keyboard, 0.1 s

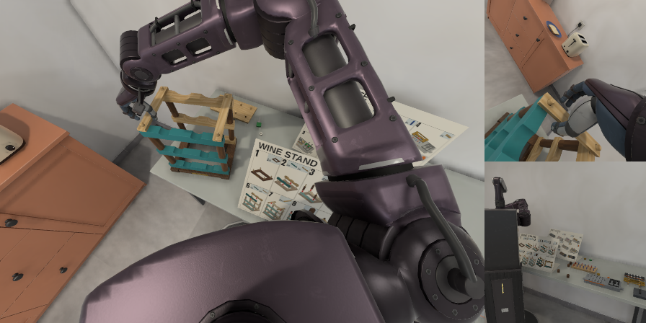R -278 354 327, 2 99 13, -99 0 15, 38, tips 13 14 104, 20 64 105, 5 64 105, -8 34 55, -18 33 49. Base. Camera 642, 0 89 45, 100 0 0

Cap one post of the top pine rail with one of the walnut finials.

> d13 r8 w2 e1 x1
